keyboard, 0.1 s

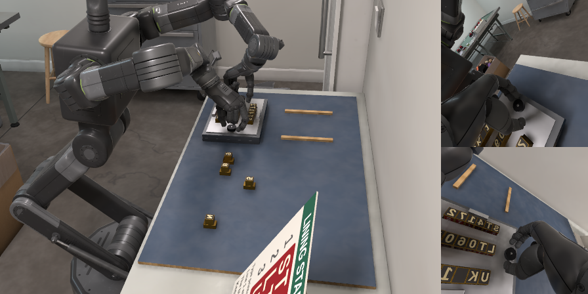R 1 734 1234, 0 100 0, 89 0 -45, 36, tips 16 20 124, 24 71 125, 6 71 125, -10 40 65, -22 40 59. L 33 734 1417, 0 100 -1, 73 0 -68, 41, tips 13 -14 124, 24 -71 125, 6 -71 125, -10 -40 65, -21 -39 60. Base. Camera 1670, -2 55 84, 100 5 0

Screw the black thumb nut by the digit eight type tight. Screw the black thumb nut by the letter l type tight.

R> q11 x1 L> s1 q11 x8 thumb 1 0 0
